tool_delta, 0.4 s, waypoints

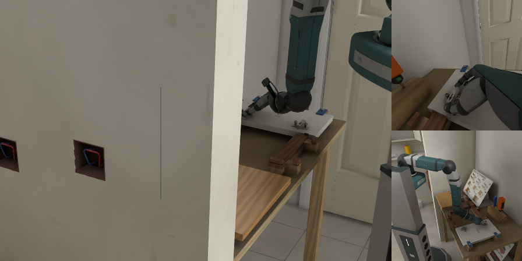R 185 770 1880, -76 57 32, 39 0 92, 29, tips 15 16 124, 15 76 125, 7 44 63. Base. Camera 825, 1 41 91, 100 -2 0

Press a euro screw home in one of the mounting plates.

R497500502500500500499t500499500i500501500m500500500 B501500500
